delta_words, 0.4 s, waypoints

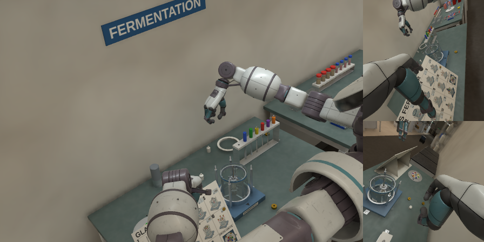R 44 1050 1550, -1 100 -1, -79 -1 -61, 12, tips 24 35 133, 26 81 135, 8 54 93. L -74 1048 1002, -1 100 0, -18 0 -98, 119, tips 21 14 152, 30 -130 154, 6 -130 154. Base. Camera 1378, -7 55 83, 99 12 0

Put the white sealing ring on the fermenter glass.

R up 1 away 1 tipaway 0 open 1t500500500i500499500m500500500 L right 0 B506494500
